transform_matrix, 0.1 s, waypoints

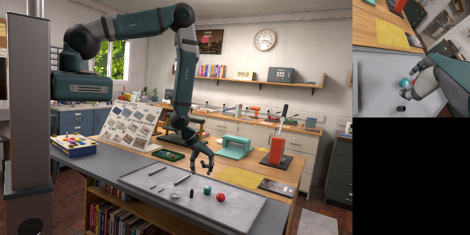R 479 -189 95, 0 2 -100, 89 -46 -1, 29, tips 15 17 124, 15 77 125, 6 44 75. Base. Camera -138 -836 452, 58 80 -16, 82 -57 9
matrix: 0.460 0.888 0.001 0.479 0.888 -0.460 0.016 -0.189 0.015 -0.006 -1.000 0.095; gripper: 0.029; thumb: 0.015 0.017 0.124; index: 0.015 0.077 0.125; middle: 0.006 0.044 0.075
base: 0.000 0.000 0.000

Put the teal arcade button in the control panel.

matrix: 0.476 0.879 0.000 0.480 0.879 -0.476 0.007 -0.211 0.006 -0.003 -1.000 0.087; thumb: 0.015 0.016 0.124
